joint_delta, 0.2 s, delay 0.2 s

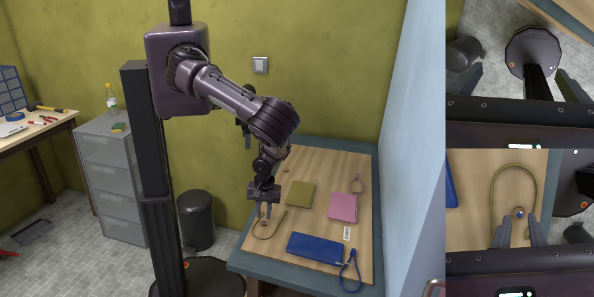R joints 73 48 -125 113 -48 -28 -103, 294 -205 917, -1 -1 -100, -95 32 0, 24. L joints -32 2 -12 136 -19 -105 29, 272 143 1042, 0 0 -100, 0 -100 0, 110. Torso joints 945. Base. Camera 145 -1073 1650, 2 88 -47, 100 -4 -4

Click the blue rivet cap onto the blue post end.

R501498502498498503501500 B500500500
